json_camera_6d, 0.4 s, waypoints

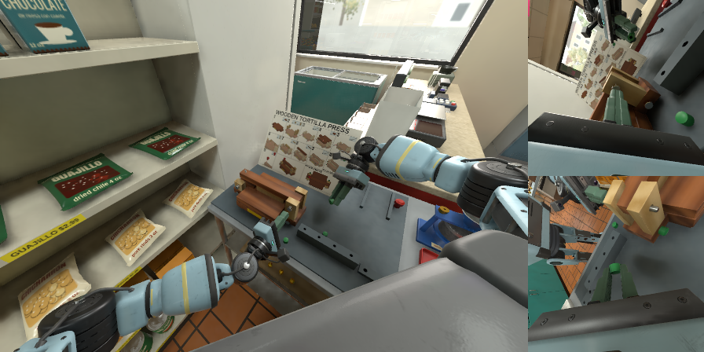R 248 86 620, -53 85 8, -22 -23 95, 17. L 68 133 589, 59 -53 61, 20 82 53, 0. Base. Head -17 41. Camera 1422, 0 -75 -66
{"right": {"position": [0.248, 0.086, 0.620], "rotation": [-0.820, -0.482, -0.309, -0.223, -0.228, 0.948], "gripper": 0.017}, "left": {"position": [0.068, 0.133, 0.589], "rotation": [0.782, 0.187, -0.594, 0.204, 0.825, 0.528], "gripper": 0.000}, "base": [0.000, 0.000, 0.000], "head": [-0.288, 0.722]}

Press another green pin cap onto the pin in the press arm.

{"right": {"position": [0.220, 0.059, 0.639], "rotation": [-0.563, -0.320, -0.762, -0.574, -0.512, 0.639], "gripper": 0.000}, "left": {"position": [0.068, 0.133, 0.589], "rotation": [0.782, 0.185, -0.595, 0.205, 0.825, 0.526], "gripper": 0.000}, "base": [0.000, 0.000, 0.000], "head": [-0.288, 0.722]}
